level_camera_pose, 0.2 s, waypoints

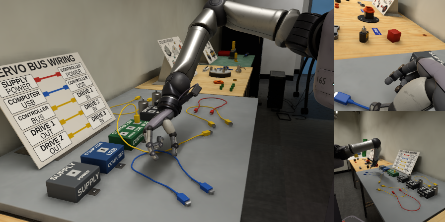R -7 306 608, 27 80 -54, -89 0 -45, 22, tips 12 16 104, 13 64 105, 6 36 62, -8 34 56. Base. Camera 1209, 0 31 95, 100 0 0
R498577402527580446411500455022t500500500i500500500m500500500r500500500 B500500500

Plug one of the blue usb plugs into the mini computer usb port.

R503587393539568438415500447022i500499500r500500501 B500499500
